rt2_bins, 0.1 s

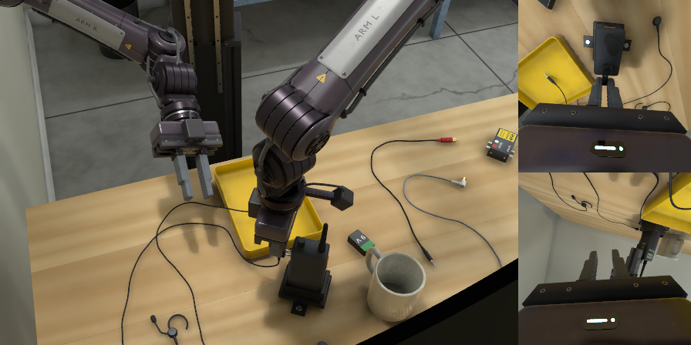R 378 -7 932, 90 19 -38, -33 88 -33, 24. L 472 119 906, -1 0 -100, 94 -34 -1, 8. Base. Camera 992 49 1668, -66 5 -75, 6 100 2

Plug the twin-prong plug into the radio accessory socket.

0 128 128 128 128 128 128 198 128 129 128 128 128 128 255 128 128 128
